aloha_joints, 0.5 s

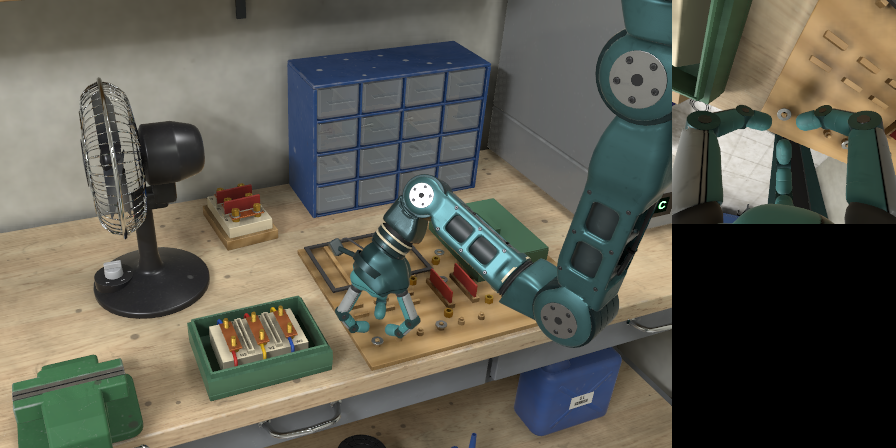R joints 9 -1 112 36 -91 122, 402 12 47, 0 0 -100, -56 -83 0, 31, tips 0 -24 137, 21 12 137, -21 12 136. Torso joints 824. Base. Camera -69 836 833, 48 -70 -53, -82 -57 2
[0.163, -0.016, 1.954, 0.623, -1.594, 2.132, 0.21, 0.000, -0.024, 0.137, 0.021, 0.012, 0.137, -0.021, 0.012, 0.136, 0.824, 0.000, 0.000, 0.000]

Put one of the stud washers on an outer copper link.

[0.163, -0.021, 1.927, 0.622, -1.568, 2.113, 0.21, 0.000, -0.024, 0.136, 0.021, 0.013, 0.137, -0.021, 0.012, 0.136, 0.824, 0.000, 0.000, 0.000]
